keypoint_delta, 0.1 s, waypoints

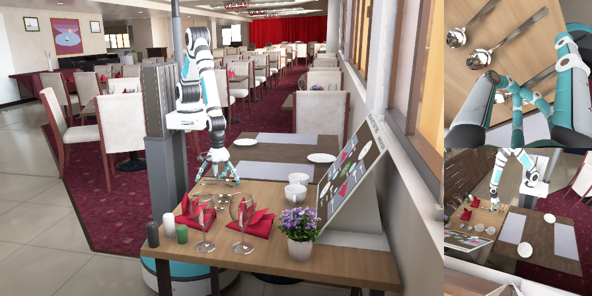R -38 601 1463, 0 100 0, 22 0 97, 2, tips 0 -8 132, 94 -31 143, 6 7 133, -6 7 133, -94 -30 143. Base. Camera 659, -1 30 95, 100 4 0

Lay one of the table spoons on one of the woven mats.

R528463522499500505497500497t500502499i500500500m496496496r503498497l500500500 B500500500
